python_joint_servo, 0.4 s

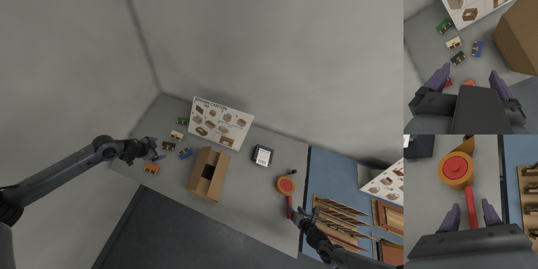R joints 3 65 -91 75 36 -16 -85, 227 -539 79, 59 -14 -80, -23 -97 0, 50. L joints 51 57 -77 104 -43 -22 57, 507 226 313, 38 -30 -88, -84 -51 -19, 94. Torso joints 760. Base. Head 0 63. Camera 223 0 1033, 45 0 -89, 0 -100 0
right.servo_j([0.048, 1.130, -1.588, 1.303, 0.626, -0.287, -1.483])
right.gripper.move(0.050)
left.servo_j([0.898, 0.998, -1.340, 1.808, -0.753, -0.387, 0.989])
left.gripper.move(0.094)
torso.move(0.760)
base.move(0.000, 0.000, 0.000)
head.move(-0.001, 1.101)

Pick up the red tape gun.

right.servo_j([0.074, 1.014, -1.566, 1.109, 0.569, -0.221, -1.441])
